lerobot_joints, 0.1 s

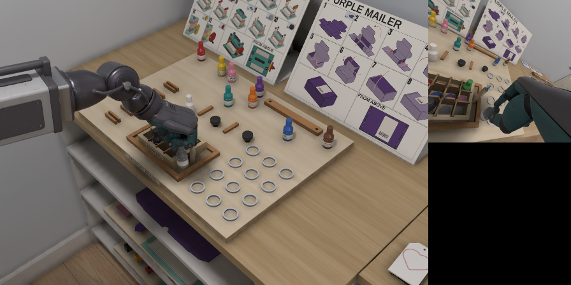R joints -9 82 6 -18 -49 29, 635 60 125, -1 -1 -100, 98 -22 -1, 0, tips 21 35 123, 21 60 122, 5 29 74, -9 31 82, -18 33 72. Torso joints 696. Base. Camera 372 -724 868, 30 68 -67, 91 -42 -3
{"j1.pos": -8.6, "j2.pos": 81.7, "j3.pos": 6.2, "j4.pos": -17.6, "j5.pos": -48.6, "j6.pos": 28.6, "grip.pos": 0, "thumb_x.pos": 20.6, "thumb_y.pos": 34.6, "thumb_z.pos": 122.8, "index_x.pos": 20.9, "index_y.pos": 59.9, "index_z.pos": 122.3, "middle_x.pos": 5.1, "middle_y.pos": 28.8, "middle_z.pos": 74.2, "ring_x.pos": -8.8, "ring_y.pos": 31.1, "ring_z.pos": 81.6, "little_x.pos": -18.2, "little_y.pos": 33.1, "little_z.pos": 72.2, "t1.pos": 695.9, "forward.pos": 0.0, "left.pos": 0.0, "turn_left.pos": 0.0}

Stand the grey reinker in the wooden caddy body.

{"j1.pos": -15.6, "j2.pos": 82.9, "j3.pos": 13.9, "j4.pos": -23.0, "j5.pos": -53.6, "j6.pos": 40.5, "grip.pos": 0, "thumb_x.pos": 21.2, "thumb_y.pos": 41.5, "thumb_z.pos": 120.7, "index_x.pos": 21.2, "index_y.pos": 55.3, "index_z.pos": 121.5, "middle_x.pos": 5.1, "middle_y.pos": 28.6, "middle_z.pos": 74.9, "ring_x.pos": -9.0, "ring_y.pos": 31.2, "ring_z.pos": 81.3, "little_x.pos": -18.3, "little_y.pos": 33.1, "little_z.pos": 72.4, "t1.pos": 695.9, "forward.pos": -0.1, "left.pos": 0.0, "turn_left.pos": 0.0}
